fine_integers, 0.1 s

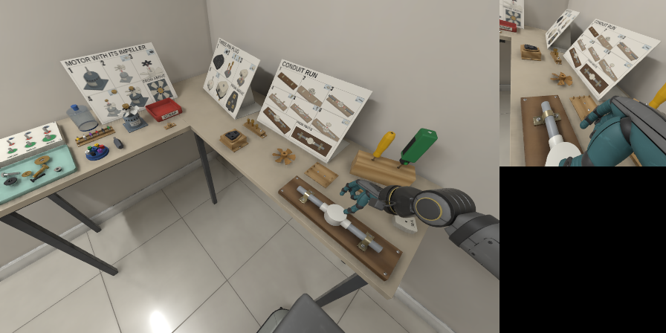R 392 247 115, -26 32 -91, 78 63 -1, 31, tips 12 9 105, 12 69 105, 5 36 62. Base. Head 47 48. Camera -6 216 584, 46 49 -74, 73 -69 0
39241,24658,11521,-11886,-24749,-2495,3080,1183,916,10480,1212,6883,10533,511,3629,6223,0,0,0,8161,8302

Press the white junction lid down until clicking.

39266,24672,12260,-11859,-24747,-2488,2951,1294,1043,10483,1209,6835,10532,502,3635,6254,24,-5,0,8133,8304
